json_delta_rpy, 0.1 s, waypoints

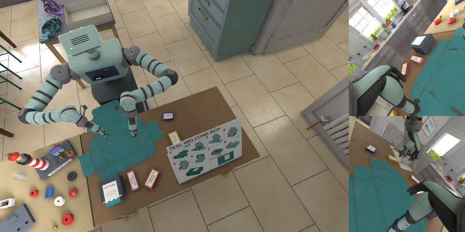R 512 -85 913, 2 11 -99, 74 67 9, 81, tips 13 -10 103, 18 89 104, 3 90 105. L 583 114 937, 2 -1 -100, -99 11 -2, 29, tips 14 -8 101, 14 -63 91, 6 -37 62. Base. Camera 1029 251 1878, -44 10 -89, 29 96 -4

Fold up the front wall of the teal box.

{"right": {"position": {"x": 8.0, "y": 19.8, "z": -25.2}, "rotation": {"roll": 1.0, "pitch": 0.8, "yaw": 7.8}, "thumb": {"thumb_x": -0.1, "thumb_y": 0.1, "thumb_z": 0.0}, "index": {"index_x": 0.0, "index_y": -0.1, "index_z": 0.0}, "middle": {"middle_x": 0.0, "middle_y": -0.1, "middle_z": 0.0}}, "left": {"position": {"x": 26.3, "y": -10.5, "z": -19.0}, "rotation": {"roll": -0.2, "pitch": -1.5, "yaw": -0.7}, "thumb": {"thumb_x": -1.0, "thumb_y": 1.6, "thumb_z": -7.2}, "index": {"index_x": 0.5, "index_y": 3.3, "index_z": -0.1}, "middle": {"middle_x": -0.1, "middle_y": -0.2, "middle_z": 0.5}}, "base": {"forward": 0.3, "left": -0.9, "turn_left": 0.0}}
